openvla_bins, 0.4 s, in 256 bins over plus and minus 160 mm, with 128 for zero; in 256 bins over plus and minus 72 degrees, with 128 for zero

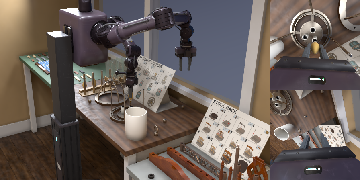R 280 -122 1936, 0 92 38, 98 -7 17, 38. L -27 31 2165, -2 93 38, 16 -37 92, 30. Base. Camera 990, 0 -92 -38

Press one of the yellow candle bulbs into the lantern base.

128 128 128 128 128 128 87 130 138 129 128 129 128 1 128 128 128
